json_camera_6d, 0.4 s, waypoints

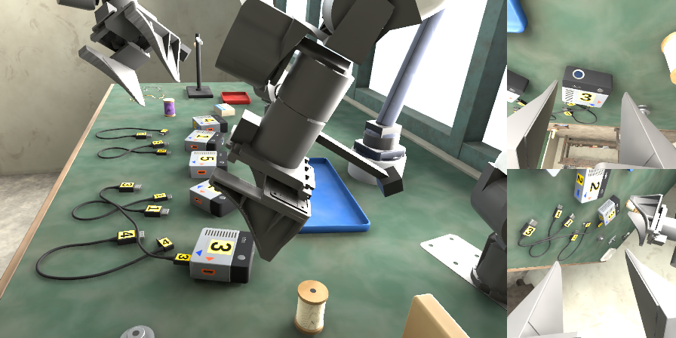R -158 -133 605, 30 88 -36, 83 -43 -37, 75. L 22 72 431, -45 78 43, -10 43 -90, 75. Camera 305, 3 -90 -43
{"right": {"position": [-0.158, -0.133, 0.605], "rotation": [0.478, 0.188, 0.858, 0.825, -0.430, -0.366], "gripper": 0.075}, "left": {"position": [0.022, 0.072, 0.431], "rotation": [0.887, 0.447, 0.113, -0.105, 0.433, -0.895], "gripper": 0.075}}

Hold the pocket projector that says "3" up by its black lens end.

{"right": {"position": [-0.158, -0.132, 0.601], "rotation": [0.442, 0.194, 0.876, 0.843, -0.424, -0.331], "gripper": 0.075}, "left": {"position": [0.020, 0.081, 0.435], "rotation": [0.886, 0.455, 0.087, -0.126, 0.417, -0.900], "gripper": 0.075}}
